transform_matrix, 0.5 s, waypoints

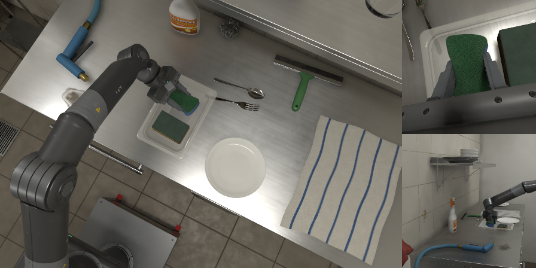R 723 -59 60, 1 -65 -76, -100 -1 0, 44. Camera 452 -262 1014, 20 10 -97, 45 -89 0
matrix: 0.009 -1.000 0.006 0.723 -0.762 -0.011 -0.647 -0.059 0.647 0.001 -0.762 0.060; gripper: 0.044

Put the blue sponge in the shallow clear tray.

matrix: 0.009 -1.000 0.005 0.723 -0.764 -0.010 -0.645 -0.059 0.645 0.002 -0.764 0.024; gripper: 0.073
